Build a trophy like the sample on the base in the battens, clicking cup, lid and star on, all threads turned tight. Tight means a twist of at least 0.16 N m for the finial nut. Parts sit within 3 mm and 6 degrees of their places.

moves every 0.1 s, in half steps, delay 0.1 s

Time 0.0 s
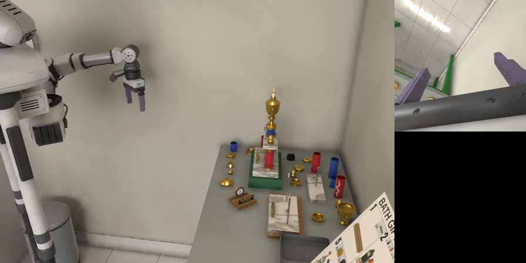C526 R428647628500600500441500580110e339604627

hold
R500494500
R500482500e500482500
R500466500e500464500
R500454500e500456500
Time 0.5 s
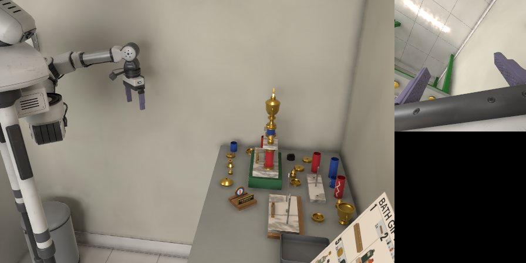C526 R428643628500600500441500580110e339600627

R500450500e502456499
R500454500e500458500
R500458500e500458500
R500460500e500458500
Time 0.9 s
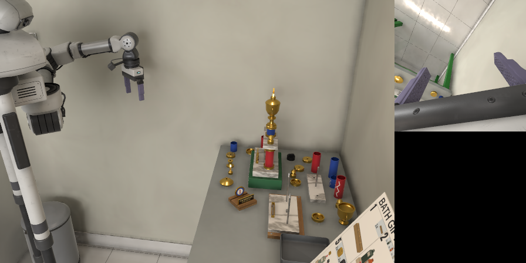C526 R428632628500600500441500580110e339591627

R500464500e500460500
R500476500e498468501
hold
hold
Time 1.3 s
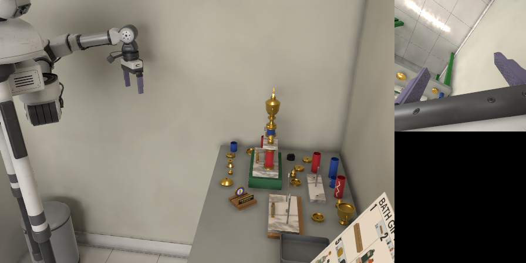C526 R428627628500600500441500580110e339584627

hold
hold
hold
hold
R503498497
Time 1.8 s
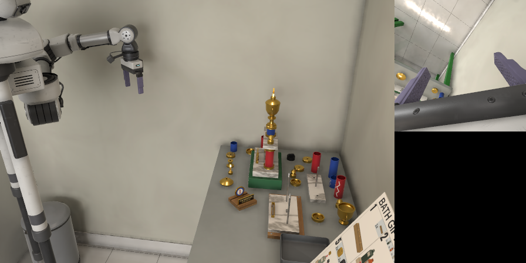C526 R428627628500600500441500580110e339584627

R511492491498500496500
R520486485498500494500e512510508
R528480479496500491500e520514511
R536474471495500489500e524516511
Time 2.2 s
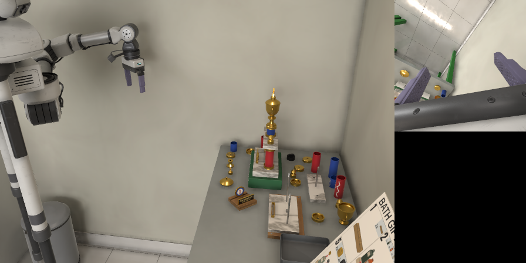C526 R432624625504600498441504580110e342586628

R541468465493500488500e530518513
R548460455489500485500e537520515
R551454447488500481500e541524515
R551448441485500480500e548528514
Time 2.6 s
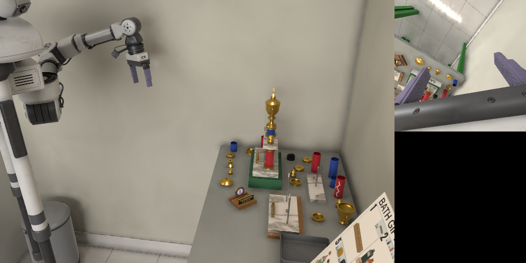C526 R442616615515598491442516580110e349590631

R548440435481500482500e555532516
R545432428479502481500e558534514
R541428423474502481500e564538512
R533424420470502480500e571542508
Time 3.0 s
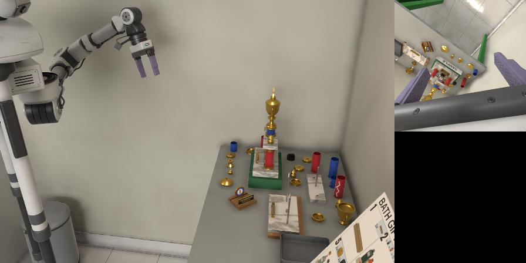C526 R451603602527594478445534577110e359595634

R523418418466504482500e576542504
R512412416464506483500e582544499
R499410413461508486500e586542493
R487408414460510489500e590540487
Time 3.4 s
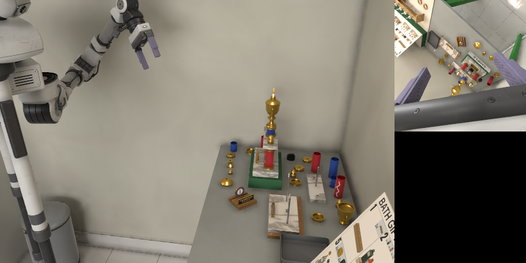C526 R455582582538579451455562564110e380606634

R472408416458512490500e592538480
R455410417459516492500e591534474
R440412421461520495500e594528466
R428414429462524497500e595520459
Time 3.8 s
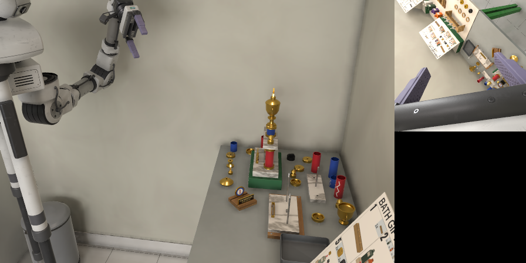C526 R446562564536558427465581547110e400612628

R415422441461526500500e596522450
R405430456461528501500e592520445
R399442472463532505500e590520437
R398456492463534510500e589522429
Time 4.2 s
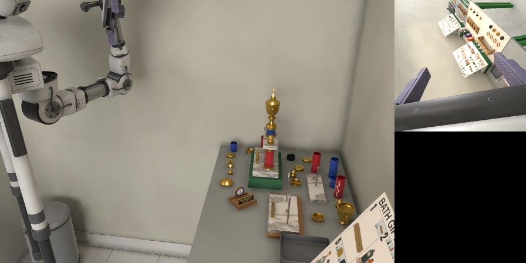C526 R426547554518534408472592529110e420617617

R401468508464536511500e584524422
R406482524465538515500e579526416
R415496535470540517500e574522409
R425510539476542521500e569518403
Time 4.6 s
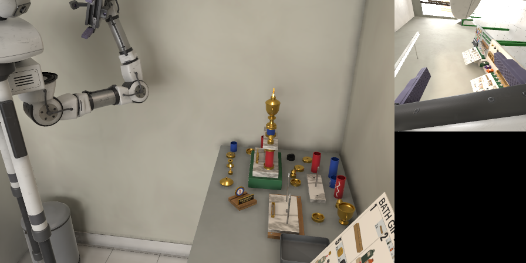C526 R405543559490510401467594513110e437622599

R435518537484546522500e560510402
R442526532494550522500e554500398
R447530528507552521500e550486393
R448534525519556518500e545472387
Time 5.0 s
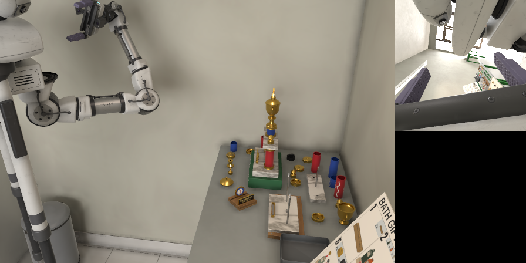C526 R393548566455499411457588521110e449622577

R450536526529558511500e537456384
R454540531538558503500e529446381
R462546538543558494500e518442385
R477548547546556485500e507436390
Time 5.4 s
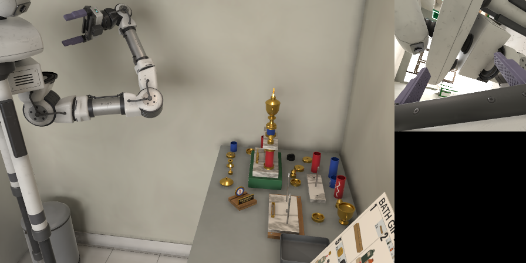C526 R384555572425513435467577554110e454615558

R494550553545550478500e497430388
R510554552545546472500e488434392
R526554550540540467500e480436398
R539550544537534464500e472436405
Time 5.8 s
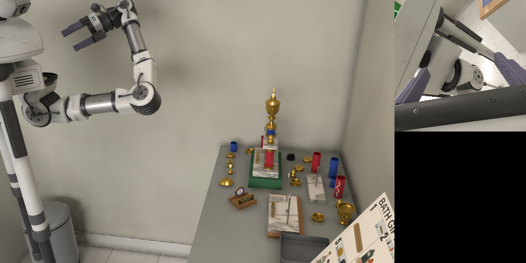C526 R385568584414546479508553584110e453599529

R552548539532530462500e466440412
R561546530527526462500e463448420
R567542519521522463500e460450428
R570538511516518462500e458452438
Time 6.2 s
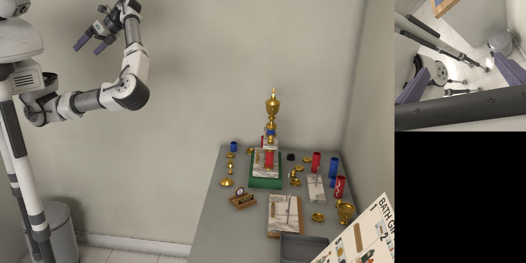C526 R396577591426567504534532589110e447590515

R571532502512514462500e456454445
R568528497508512464500e460460452
R566524491505510467500e460464458
R560520487503508472500e463468464
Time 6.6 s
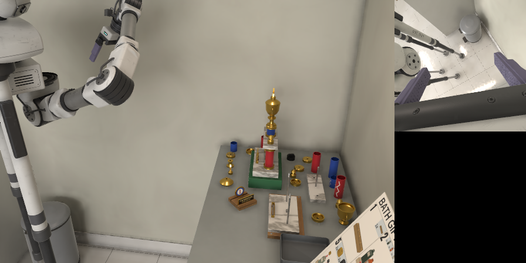C526 R413585591450585518550511586110e436578501

R554516483500506476500e465472469
R547514482499504477500e470476476
R541512484498504481500e474480481
R533508486498504486500e478484485
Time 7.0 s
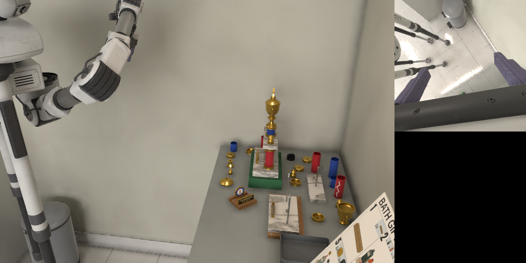C526 R423588587465592520554503584110e429573495

R525504487499502487500e484488489
R516504491499500492500e489492494
R509502496498500496500
hold
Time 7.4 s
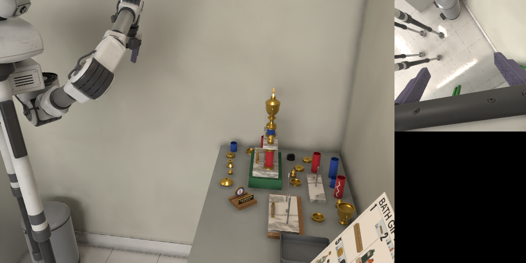C526 R427589585471594519555500583110e426571494

R500500500
hold
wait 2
Re518518505
Re533538512
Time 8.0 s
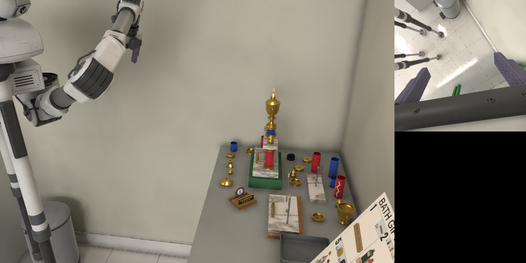C526 R427589585471594519555500583110e428573494

Re532538512
hold
hold
hold
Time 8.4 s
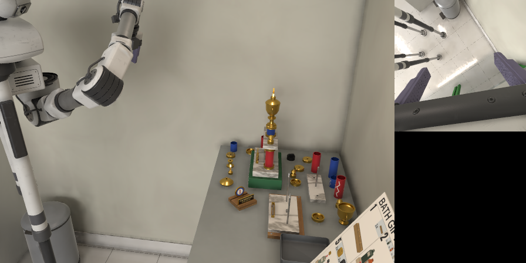C526 R427589585471594519555500583110e432578496

B503501497
B509502488
B518504477
B526505467
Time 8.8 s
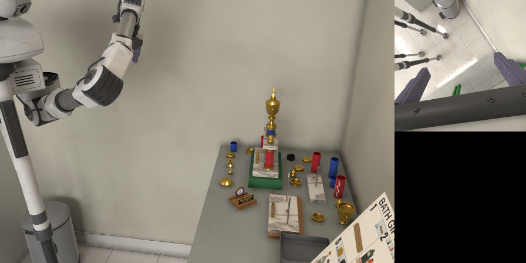C526 R429588584472594519557500582110e433578495

B534506458
B541507449
B546509442
B551509435
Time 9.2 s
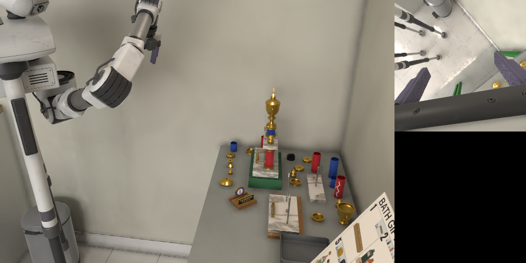C526 R451588579475594523568500573110e443578490

B556509430
B559510427
B560510425
B560510424
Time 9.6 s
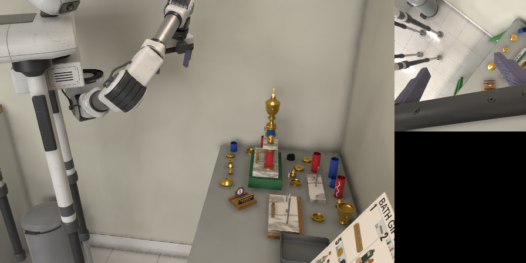C526 R478589568480594527580500559110e451578483

B559509425
B558509427
B555509431
B550509436
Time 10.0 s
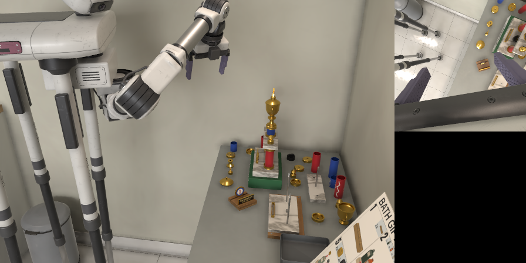C526 R506589548486594531592500539110e461578470

B545508443
B539507451
B531506460
B524505470
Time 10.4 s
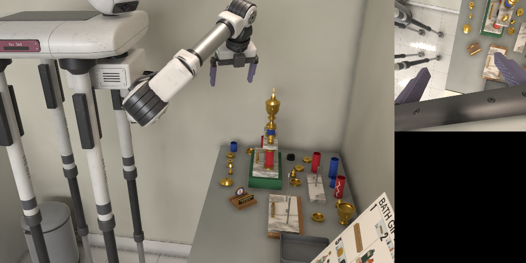C526 R526589526492594534598500521110e467578458

B516503480
R498498501 B507502490
hold
hold
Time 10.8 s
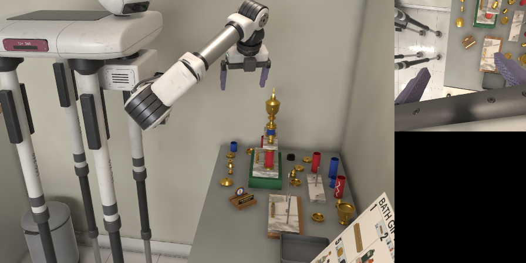C526 R531589519494594534599500516110e468578455

hold
hold
hold
hold
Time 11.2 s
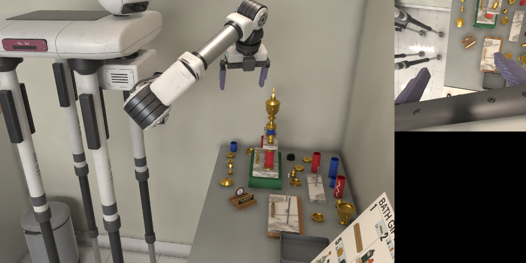C526 R530589519494594534599500516110e468577456

R496502515497504499500
R492510532495510498495
R488532553491518500500
R484556568489522500491
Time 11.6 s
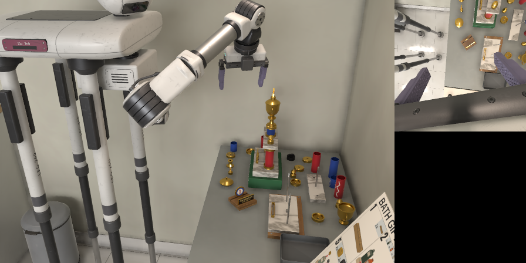C526 R529590524497595531599500511110e467574457

R482568575488524498500e517496504
R482570575488526498496e552518499
R481570576489526500500e570518505
R481570576487526501496e576506515
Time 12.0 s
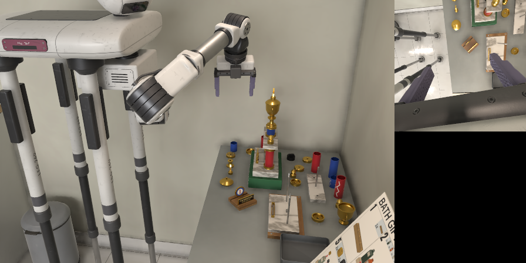C526 R525605541502597522600500492097e476575458

R481570576488524503500e589504525
R483570577490524502496e604510533
R488570577492526501500e614518542
R492572578494526501497e615520555
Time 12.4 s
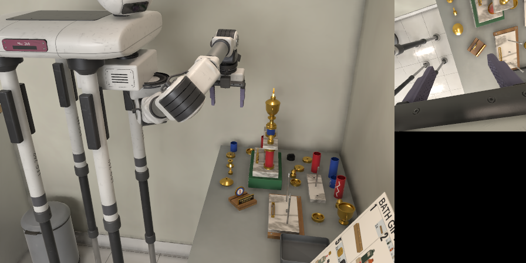C526 R521621557504599513596500473089e498577465

R497572578498526501500e608522562
R501572578500528500496e599520568
R507572577502528499500e595530574
R514572577504526498496e580524579
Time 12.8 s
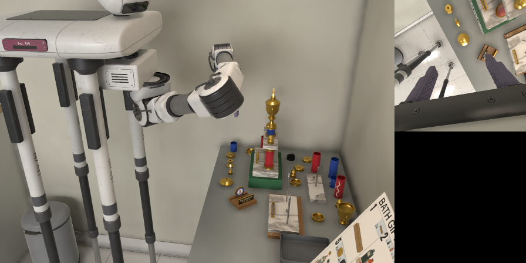C526 R521637575505599509589500454082e521582481

R521572578506526498500e564508577
R526570576507528495496e553502577
R533570575509528492500e549512573
R539570575511526491496e544518570
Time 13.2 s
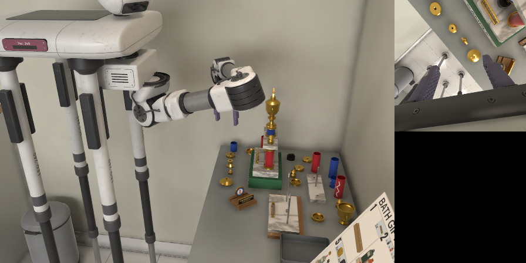C526 R525653591509599511578500437074e534584498

R543570573512526488500e541524569
R548568571513526485496
R554568568515526485500
R555568568514526483496
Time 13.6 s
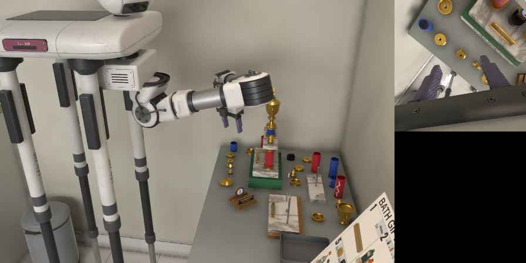C526 R534668608521596517564500423066e542591514

R557566567512526482500
R557566567512526482497
R559566566512526482500
R558566562511526480497
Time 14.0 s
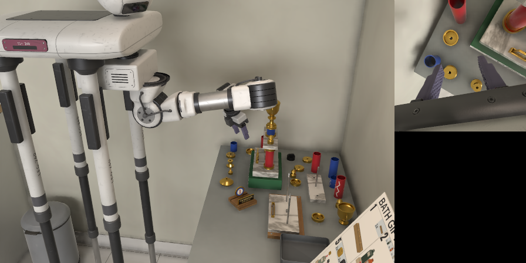C526 R546683623536591520548500412059e548602530

R552562554507522482500
R541556543505518487500
R526544524505512491500
R515530509502504495500
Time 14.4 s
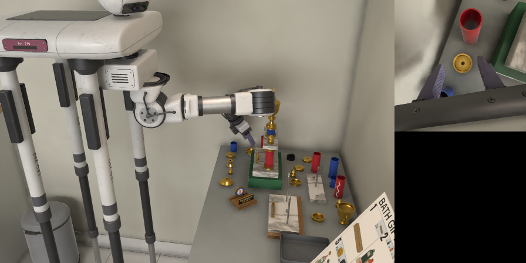C526 R555696634548586518535500406056e549613542

R509514500
R504504498
hold
hold
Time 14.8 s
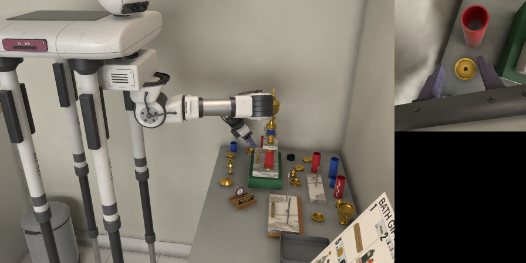C526 R556699634550585518534500406056e549615543

R502520495
R503538492500502500500e499518503
R503538492e499518503
R501526497e499514503
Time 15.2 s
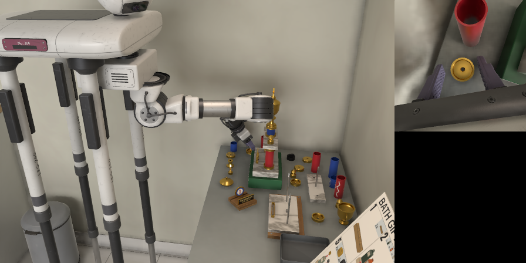C526 R557705633550585518533500406056e548618543

R499514498
R500504500
hold
R500500500500500500480
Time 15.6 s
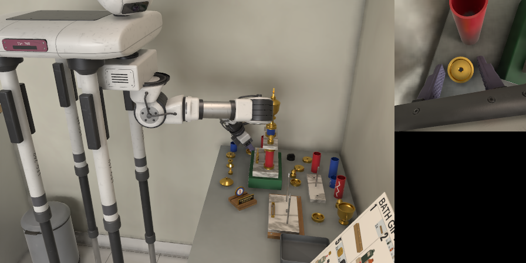C526 R557707633550585518533500406056e548619543

hold
hold
hold
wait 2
R500496500
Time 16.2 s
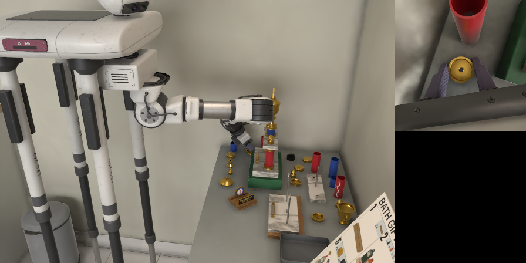C526 R557707633550585518533500406041e548619543

R500474500500500500494
R500448500
R499420498
R498402496e500434480
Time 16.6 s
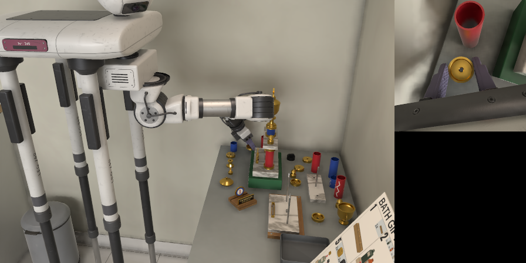C526 R556696633550585518533500406041e549613541

R499394492500498500500e497430477
R498392490e493432475
R496394486e491434474
R494396481500498500500
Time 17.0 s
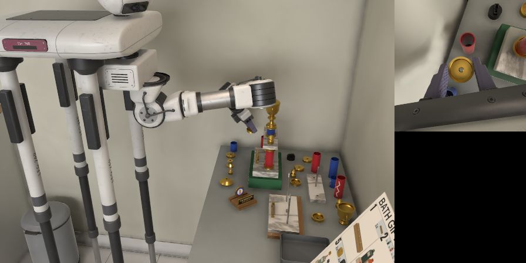C526 R556673630550585519534500406041e547597535

R493396475
R493398468500496500500
R490402461498496501500
R488408453498496501500e484482437
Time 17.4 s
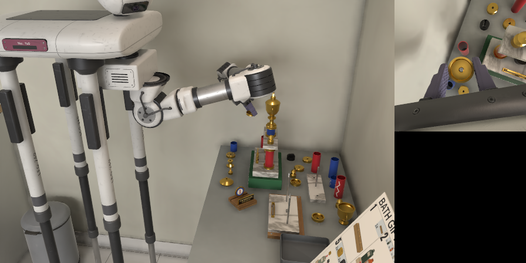C526 R554650623549585520537500407041e543585524

R483414442500494500500e483498425
R483424431500492500500
R479440422500490500500
R478458420500492500500
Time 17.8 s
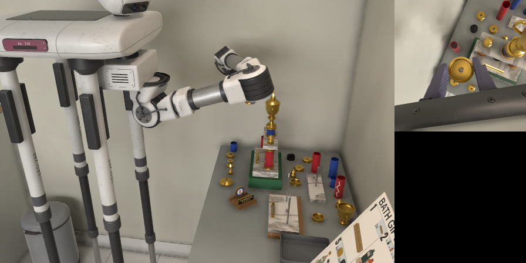C526 R550633609548585523543500410041e537583506

R483474431498494501500
R486486443498494501500
R487490434500492500500
R487486414500490500500
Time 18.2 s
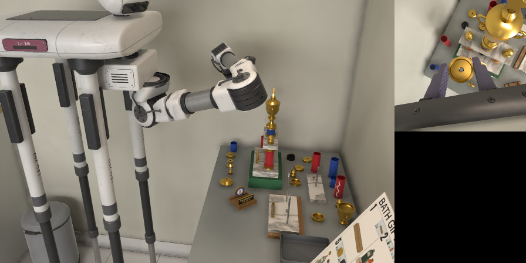C526 R546629594547585525548500412041e529584489

R489482400501488502500
R495482398501488502500e408542394
R503482396498488501500
R510480398498488501500
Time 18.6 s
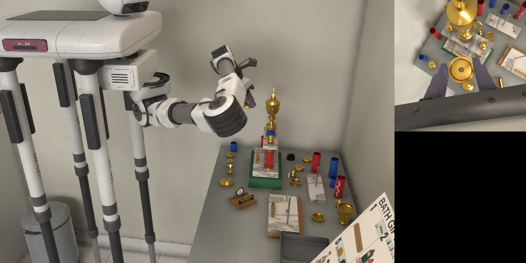C526 R545625572544585530556500417041e510594466

R519480398500488500500
R528480399500488500500
R536482402498488501500
R543482403498488501500
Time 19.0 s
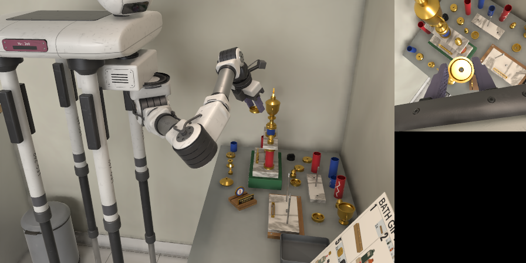C526 R550620550541585534563500423041e492607454

R549482407500488500500
R552482410500490500500
R555482411498490501500
R557486410497490499500e495520498
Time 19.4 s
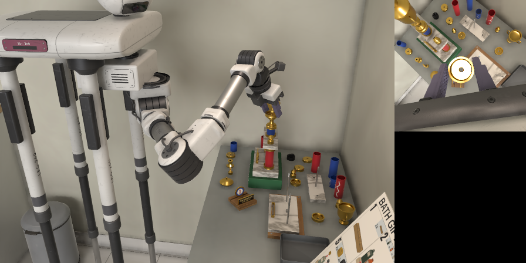C526 R561616529537585537570501429041e485614452

R555504411499490498500
R551528417500490500500
R540560437500492500500
R527586458497494499500
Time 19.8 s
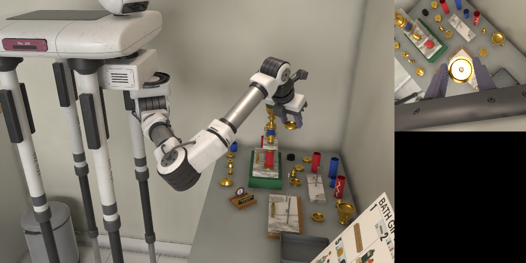C526 R572622512535585541575501434041e484622452

R515600478
R505606491
R501608497500500500500
R500606500
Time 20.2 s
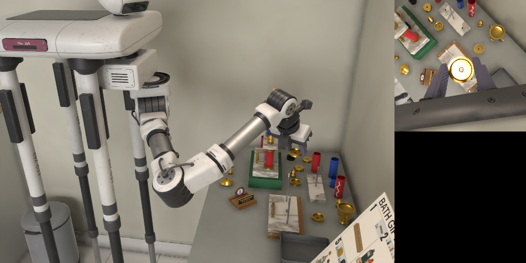C526 R574645509534585540576500435041e479636453

R500602500
R500594500e477560517
R498568501
R498540501
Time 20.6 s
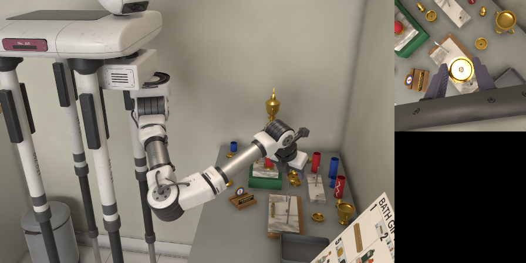C526 R574664509534585541576500435041e475646456

R500518500
hold
hold
hold
R490500478
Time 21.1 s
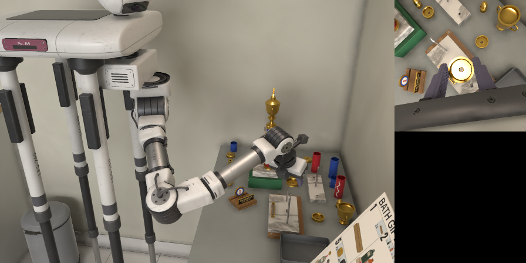C526 R574667509534585540576500435041e474649457

R482502458
R484508457
R489514470
R494518487
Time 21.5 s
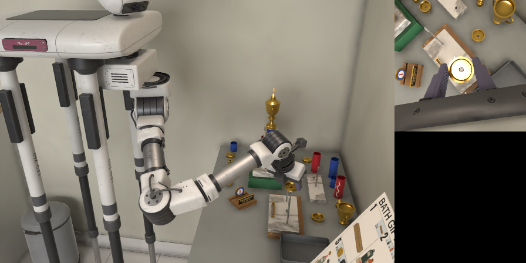C526 R571669502535585540576500435041e468650457

R498522496
R500532500
R500546500
R500560500
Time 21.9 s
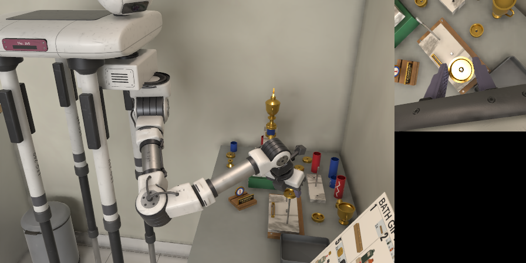C526 R571675501534585540576500435041e466653458

R500570500
R500574500e485540522
R499572498
R500562500
